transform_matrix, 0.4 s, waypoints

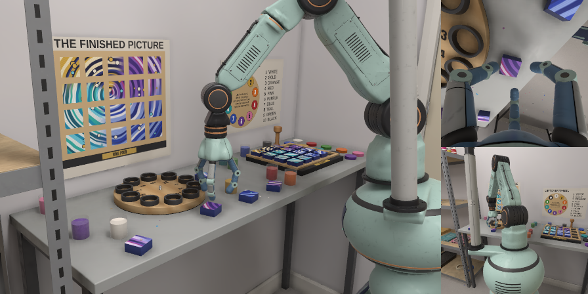R 361 269 916, -1 0 -100, -99 16 1, 61, tips 0 -39 146, 33 20 146, -34 19 146. Base. Camera -167 1119 1297, 50 -83 -25, -85 -52 2
matrix: -0.164 -0.986 -0.011 0.361 -0.986 0.164 -0.002 0.269 0.004 0.010 -1.000 0.916; gripper: 0.061; thumb: 0.000 -0.039 0.146; index: 0.033 0.020 0.146; middle: -0.034 0.019 0.146
base: 0.000 0.000 0.000

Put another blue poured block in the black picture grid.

matrix: -0.441 -0.897 -0.011 0.364 -0.898 0.441 0.001 0.272 0.004 0.010 -1.000 0.917; gripper: 0.062
